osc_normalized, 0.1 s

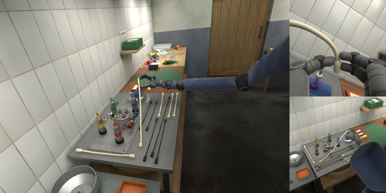R 813 -962 203, 90 -40 17, -43 -80 43, 10, tips 0 -18 159, 15 12 160, -15 17 162. Base. Camera 882 290 701, -7 -88 -47, -98 14 -12

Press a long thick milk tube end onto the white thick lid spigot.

[0.084, -0.021, -0.032, 0.111, 0.002, 0.062, 1.00, 0.000, 0.009, -0.006, 0.000, -0.006, -0.003, 0.000, -0.006, -0.003, 0.000, 0.000, 0.000]
